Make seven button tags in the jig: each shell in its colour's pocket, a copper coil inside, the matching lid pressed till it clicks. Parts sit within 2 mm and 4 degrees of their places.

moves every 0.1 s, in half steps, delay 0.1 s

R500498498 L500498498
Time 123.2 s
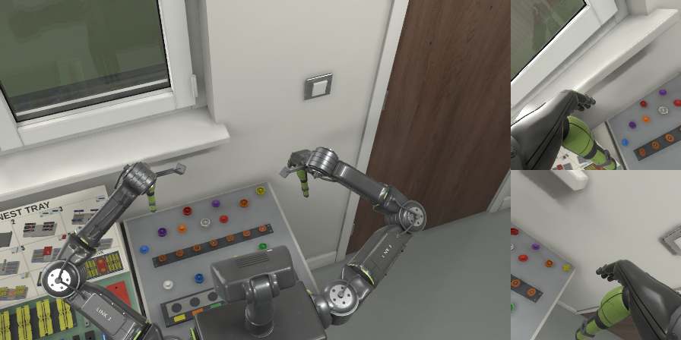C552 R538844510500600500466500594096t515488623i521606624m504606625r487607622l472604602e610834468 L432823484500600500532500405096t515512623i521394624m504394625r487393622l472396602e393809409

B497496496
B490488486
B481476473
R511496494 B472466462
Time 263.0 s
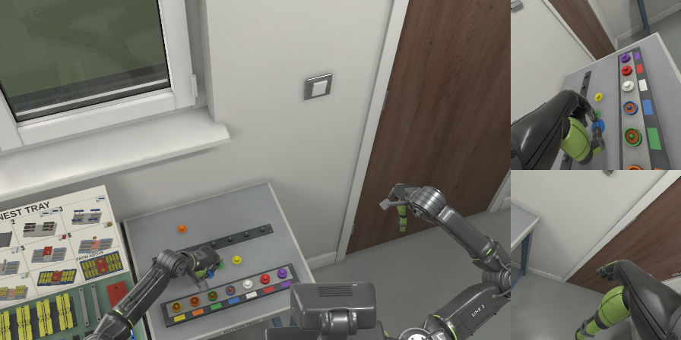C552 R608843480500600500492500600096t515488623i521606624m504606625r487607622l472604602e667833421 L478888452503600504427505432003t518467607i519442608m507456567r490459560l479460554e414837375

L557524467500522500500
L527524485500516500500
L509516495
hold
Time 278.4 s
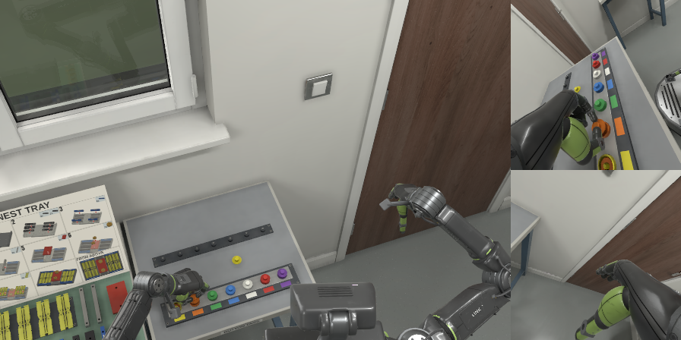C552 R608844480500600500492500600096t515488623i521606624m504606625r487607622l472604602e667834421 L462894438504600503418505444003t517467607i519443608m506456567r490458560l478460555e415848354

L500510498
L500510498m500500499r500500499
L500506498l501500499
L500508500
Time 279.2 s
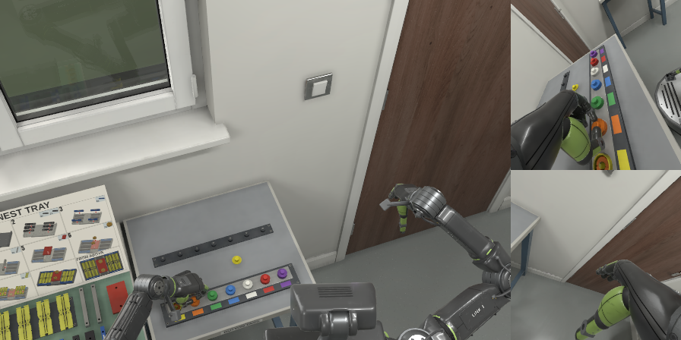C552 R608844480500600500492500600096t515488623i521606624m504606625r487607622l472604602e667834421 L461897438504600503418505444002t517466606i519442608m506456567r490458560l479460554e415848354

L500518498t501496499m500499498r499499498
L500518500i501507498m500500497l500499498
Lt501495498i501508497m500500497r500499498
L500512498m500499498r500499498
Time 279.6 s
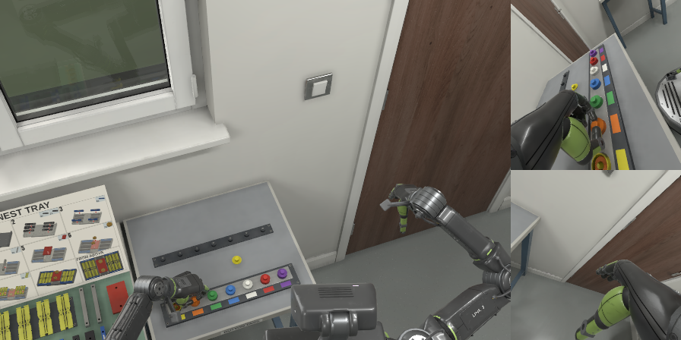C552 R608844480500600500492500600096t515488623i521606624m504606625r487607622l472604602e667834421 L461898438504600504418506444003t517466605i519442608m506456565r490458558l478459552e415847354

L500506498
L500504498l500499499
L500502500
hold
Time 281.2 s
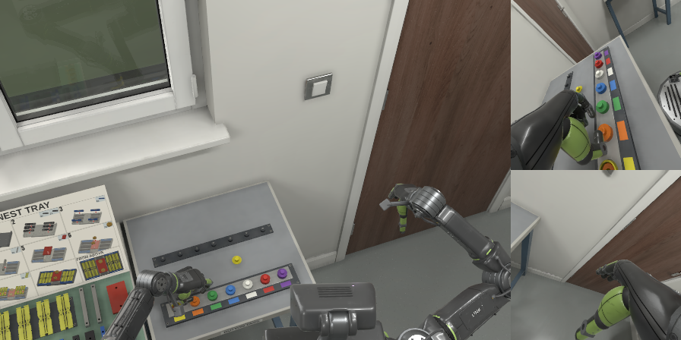C552 R608843480500600500492500600096t515488623i521606624m504606625r487607622l472604602e667834421 L465893442504600503421505439014t517473607i517433608m506456572r490459563l478460556e414845359

L560488572500478500500m500501502r500500502l500500502
L566494577502476500500r500500502
L566498577502476500500l500500502e512454604
L564502574502476500500r500501501e524452608
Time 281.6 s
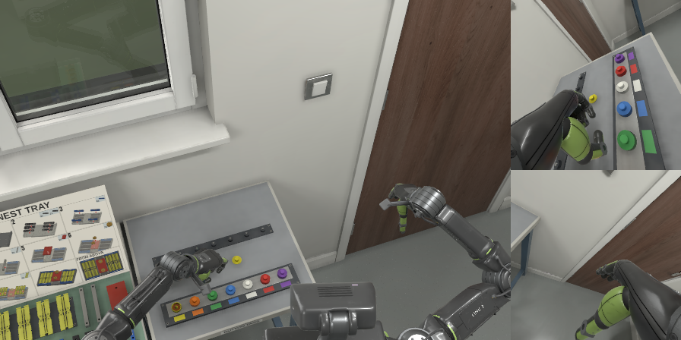C552 R608844480500600500492500600096t515488623i521606624m504606625r487607622l472604602e667834421 L479892458504600503433505426013t517473607i517433608m506457574r490459565l478460558e414836380

L562506574502476500500r500501501
L557516569502478500500l501500501
L547526557502480500500
L529530534502484500500
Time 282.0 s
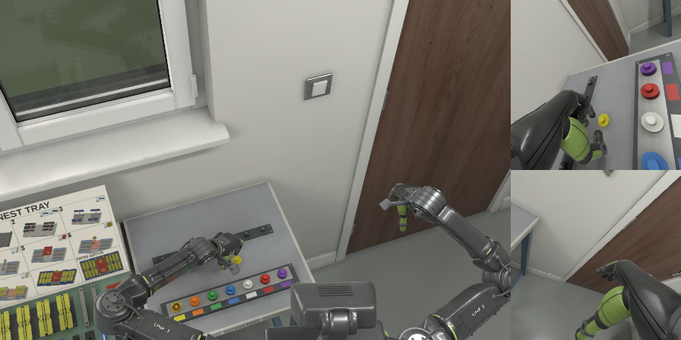C552 R608844480500600500492500600096t515488623i521606624m504606625r487607622l472604602e667834421 L491895473503600504445505416013t517473607i517433608m506457574r490460566l479460559e421829401

L512526514502490500500l500501501
L502514502
hold
hold
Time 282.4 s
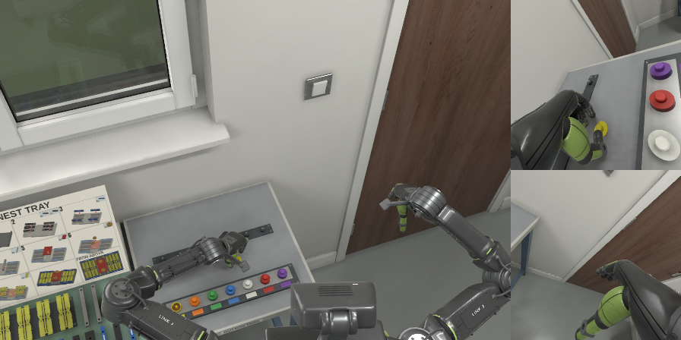C552 R608844480500600500492500600096t515488623i521606624m504606625r487607622l472604602e667834421 L493899475502600504449505414013t517473607i517433608m506457574r490460566l478461560e423830405

hold
L498506500t500495500i500505500
L498514498
L498512498i500505500
Li501505500
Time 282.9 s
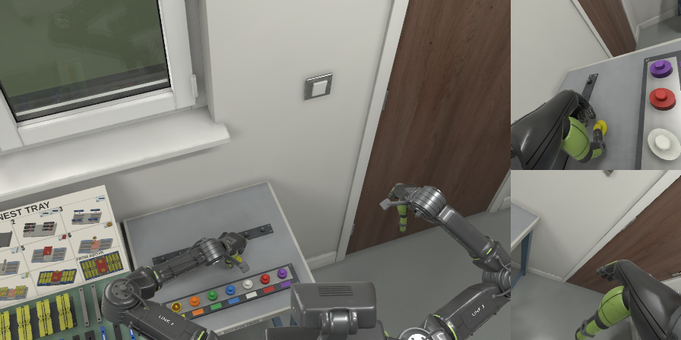C552 R608844480500600500492500600096t515488623i521606624m504606625r487607622l472604602e667834421 L493901475502600504449505414008t517470607i518436608m506457574r490460566l478461560e423831405

Lt500499500i501505500
L500498498t500499500i501505500
Lt500497500i500505500
Lt500496500i500501500
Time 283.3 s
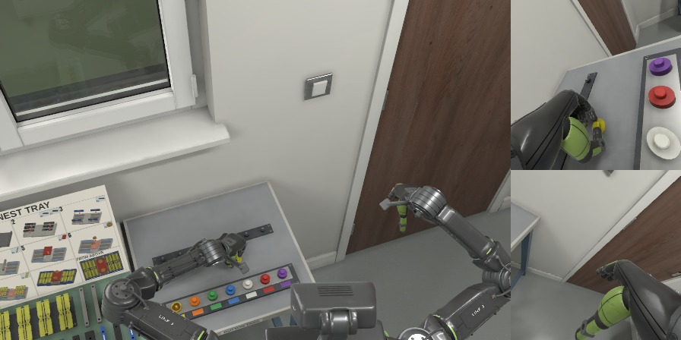C552 R608844480500600500492500600096t515488623i521606624m504606625r487607622l472604602e667834421 L492901475502600505449505414003t517467607i519442608m506457574r490460566l478461560e423832405

Lt500499498i500502498m500500499r500500499l501500499
L498498498t501498497i501503497m500500497r500500497l501500497
L500486498t501499498
L499470496500502500500t500497499m500500497r500500497l501500497
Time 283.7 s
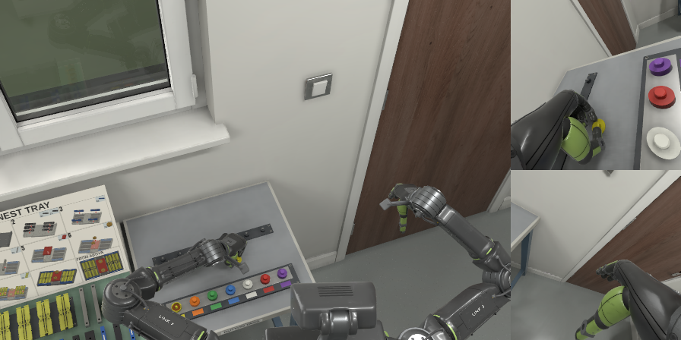C552 R608844480500600500492500600096t515488623i521606624m504606625r487607622l472604602e667834421 L492901475502600504449505414003t517467606i518443608m507457573r490460565l479461559e423832405

L486452485500508500500t499498499i500504499m500500497r500500497l500499498e490480474
L472444473500512498500m500500497r500499498e479484449
L452454453500516498500t500498499l500499499e469502423
L434472436500518500500r500499499
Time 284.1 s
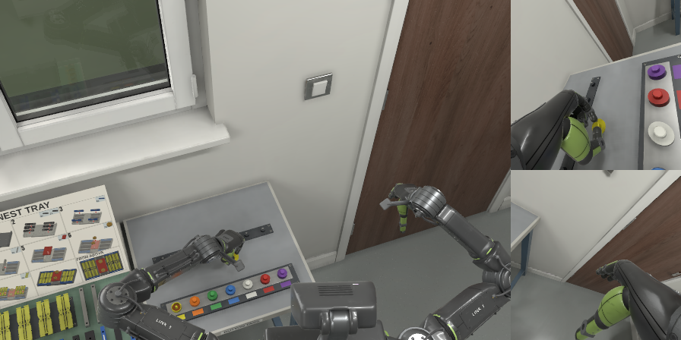C552 R608844480500600500492500600096t515488623i521606624m504606625r487607622l472604602e667834421 L490892473503600505445506417002t517467607i518443608m507457569r490460561l479460556e420829399

L427484428500520500500
L425494428498520500500
L424498426498520500500i501504498l500500499
L425500428498520500500t500497498m500499499r500499499
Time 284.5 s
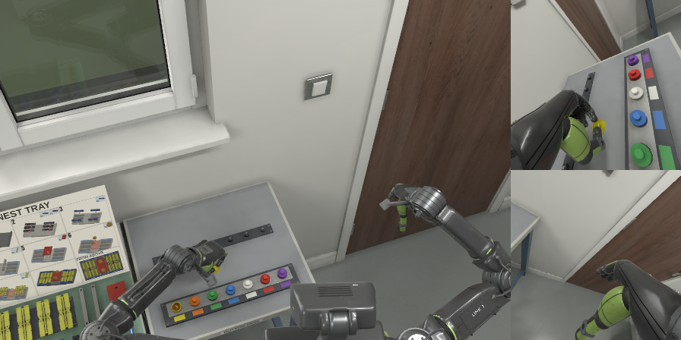C552 R608844480500600500492500600096t515488623i521606624m504606625r487607622l472604602e667834421 L474889458504600505434506425002t518467607i518443609m507457568r490459561l479460555e414836376

L425500428498520502500
L423502428498520502500m500499498r500500499
L429510432500518500500m500500499l500499499e515544426
L437518442500516500500e516540442
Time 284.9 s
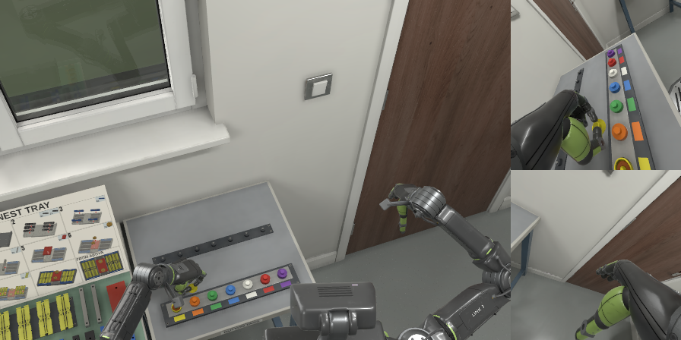C552 R608844480500600500492500600096t515488623i521606624m504606625r487607622l472604602e667834421 L458889442504600504423506436003t518467607i519443609m507456567r490458560l479460554e414847355

L458522460498512502500e512524470
L479522480498508502500
L493516495t500498499
hold
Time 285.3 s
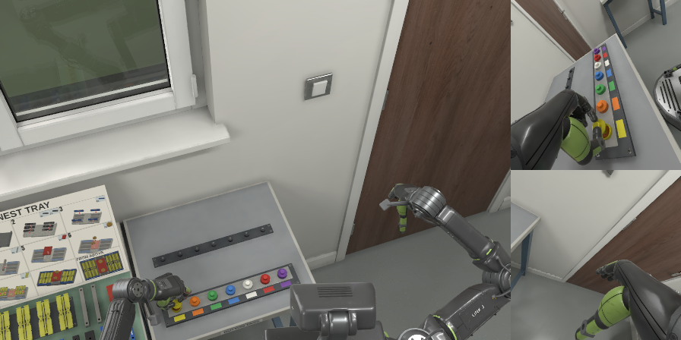C552 R608844480500600500492500600096t515488623i521606624m504606625r487607622l472604602e667834421 L448894433505600504418506444003t518467607i519443609m507456567r490459559l478459554e417853346

L500500500498500502500m500500501l501501501
hold
Lr500500501
L500504500
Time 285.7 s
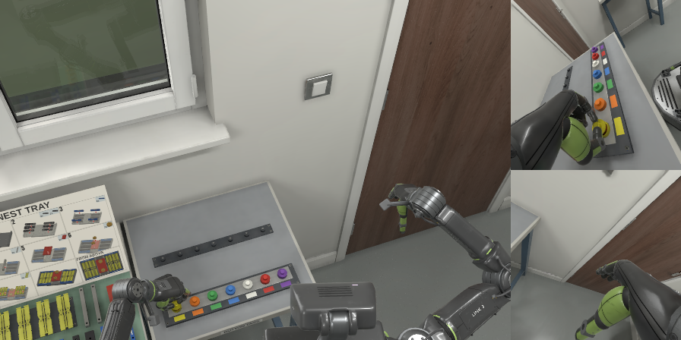C552 R608844480500600500492500600096t515488623i521606624m504606625r487607622l472604602e667834421 L448894433504600503418505444003t518467607i519443609m507456567r490459560l479460554e417853347

L502508500t500497498
L502508500r499500500
L500506500
L500508500
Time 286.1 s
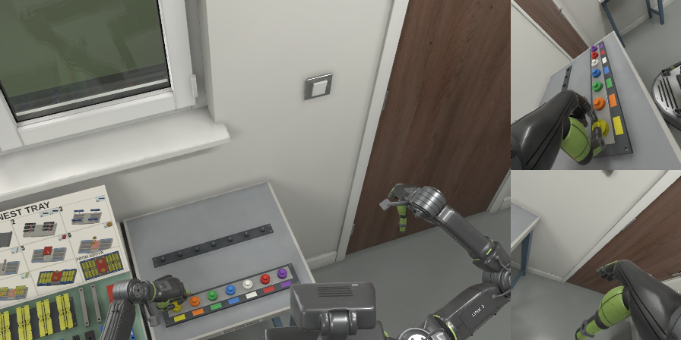C552 R608844480500600500492500600096t515488623i521606624m504606625r487607622l472604602e667834421 L448896433504600503418505444003t518467607i519443609m507456567r490459560l479460554e417852347

L502512500
L502516498
L500520498i501505498m500500499r500499499l500499499
L500520498t500497499m500500498r500499498
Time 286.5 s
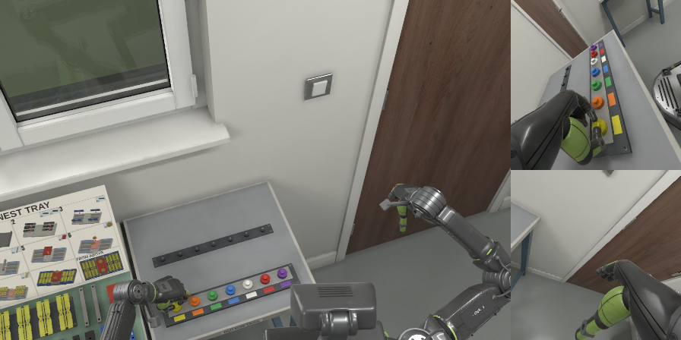C552 R608843480500600500492500600096t515488623i521606624m504606625r487607622l472604602e667834421 L448897433504600503418505443003t518467606i519442608m507456567r490459560l479460555e417852347

L500520498t500496499i501507497m500500497r500499498l500499498
L500520498r500499497l500499498
Lt501495498i501508497m500499498
L500512500t501494498m500499498l500500499
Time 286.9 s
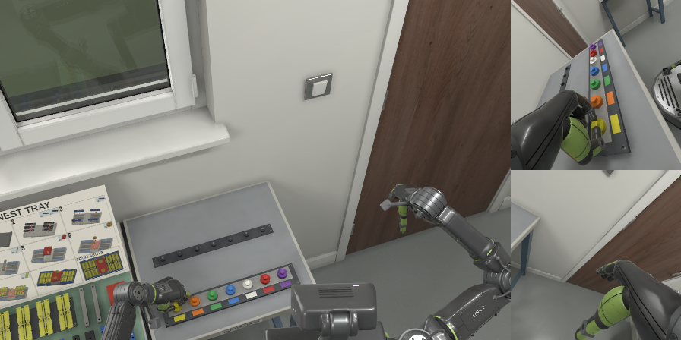C552 R608843480500600500492500600096t515488623i521606624m504606625r487607622l472604602e667834421 L448898433504600504418505443003t517466605i519442608m507456565r490457557l478459552e417852347

L500508500l500500499
L500504500
L500502500
hold
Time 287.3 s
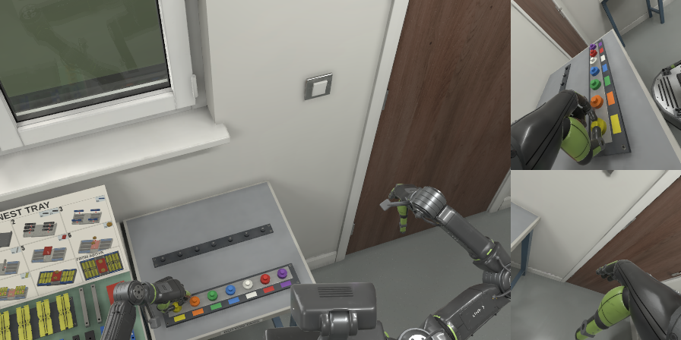C552 R608844480500600500492500600096t515488623i521606624m504606625r487607622l472604602e667834421 L448898433504600503418505444003t518466606i519442608m507455563r490457557l478458551e417852347

hold
L500502500t500497499i500504498
Lt500500499i500501500
L500500500t500502500i500498500
Lt500505500i500496500
Lt499511501i499487500m500501503r500501502l500501501
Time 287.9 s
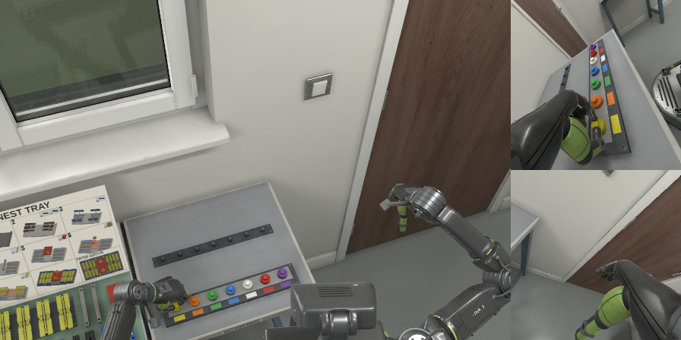C552 R608844480500600500492500600096t515488623i521606624m504606625r487607622l472604602e667834421 L448898433504600503418505444005t517467605i519441608m507455563r490457557l478458551e417852347

L502496500t499512500i498484499m500501506r500502504l500500503
L502478498t499509501i498488499r500501503l501501503
L502458498t500504500m500500506r500503504l501503504
L500450500i500499500m500500505r500501505l501502505
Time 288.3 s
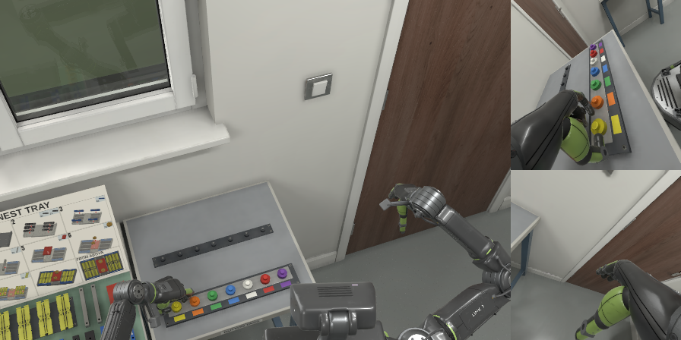C552 R608844480500600500492500600096t515488623i521606624m504606625r487607622l472604602e667834421 L448895433504600503418505444024t516480606i517425607m507456568r490459560l478459554e417852347

L500452500m500501505e499504506
L500470500r500499503l500499503
Lr500500502
hold
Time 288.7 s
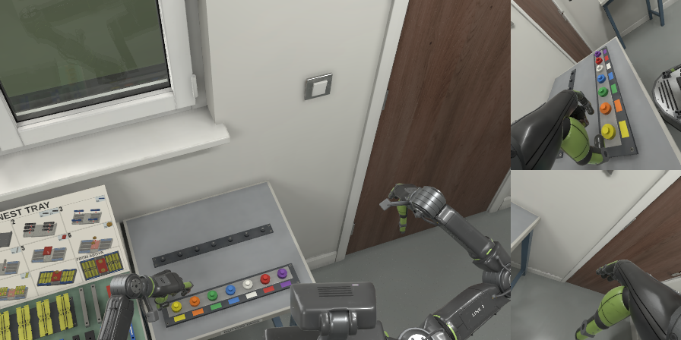C552 R608844480500600500492500600096t515488623i521606624m504606625r487607622l472604602e667834421 L448887433504600503418505444024t517480606i517425607m507457574r490460565l478461559e417852348

Lr500500501
L502496500t498506503i498494504
L502486500t499510512i498486516
L500472502t499519517i499472516
L499448504t498525513i500476509
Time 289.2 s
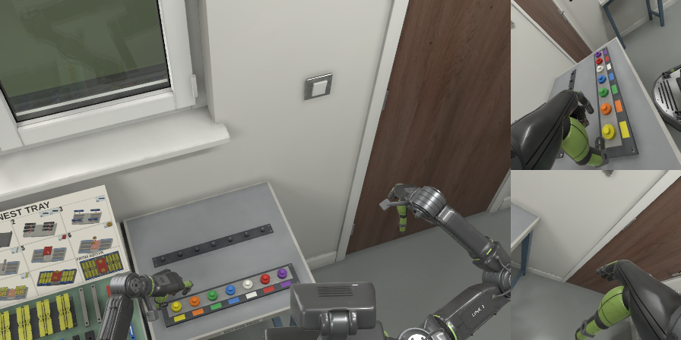C552 R608844480500600500492500600096t515488623i521606624m504606625r487607622l472604602e667834421 L448885433504600503418505443037t516488614i514414620m507457574r490460566l478461559e417852348

L499426508t500521505
L495418515t500511500
L495422519t500504499
L495442517
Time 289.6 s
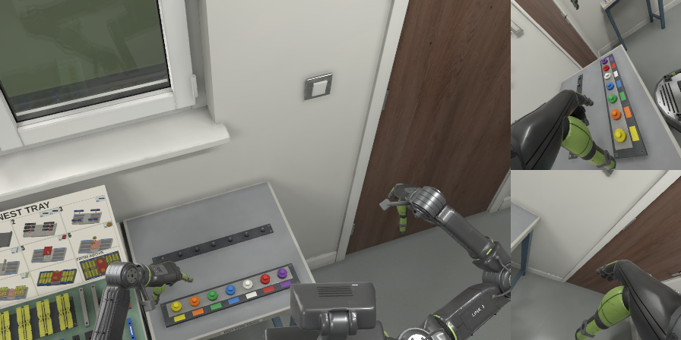C552 R608844480500600500492500600096t515488623i521606624m504606625r487607622l472604602e667834421 L447872435504600503418505443070t515511623i515394624m507457574r490460566l478461559e415849352

L498464514t500501500
L499482508
hold
hold
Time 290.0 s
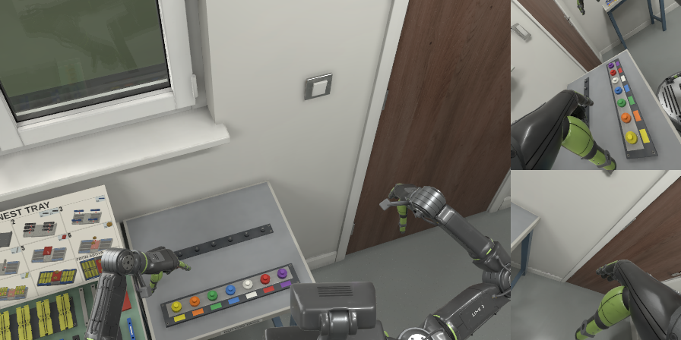C552 R608844480500600500492500600096t515488623i521606624m504606625r487607622l472604602e667834421 L447863438504600503418505444072t515512623i515394624m507457574r490460566l478461559e414845357

hold
hold
hold
hold
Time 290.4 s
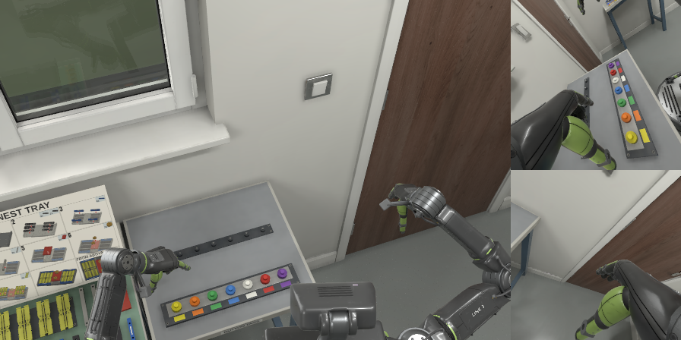C552 R608844480500600500492500600096t515488623i521606624m504606625r487607622l472604602e667834421 L447863438504600503418505444072t515512623i515394624m507457574r490460566l478461559e414845357

hold
hold
hold
hold
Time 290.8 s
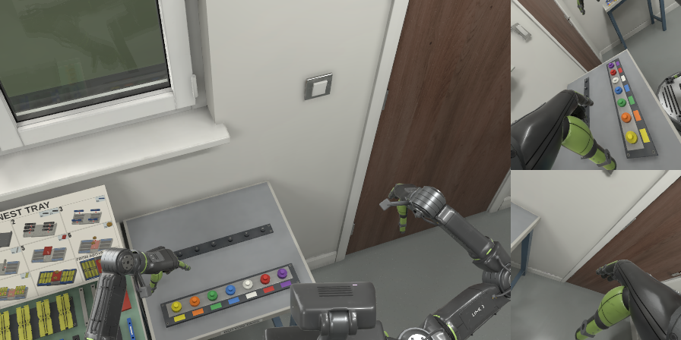C552 R608844480500600500492500600096t515488623i521606624m504606625r487607622l472604602e667834421 L447864438504600503418505444072t515512623i515394624m507457574r490460566l478461559e414845357

done
